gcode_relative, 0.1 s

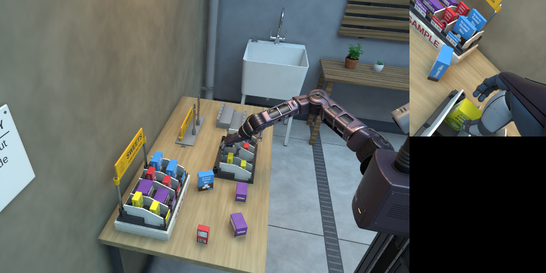R 585 -285 122, 1 1 -100, 100 4 1, 40, tips 12 13 105, 20 66 105, 5 66 105, -8 34 55, -18 33 50. Base. Camera 497 768 965, 16 -80 -58, -97 -22 4

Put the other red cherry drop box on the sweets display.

G91 G1 X0.6 Y8.0 Z12.0 A-0.1 B0.0 C1.6 S40.1
M100 (ring) 0.0 -0.1 1.0
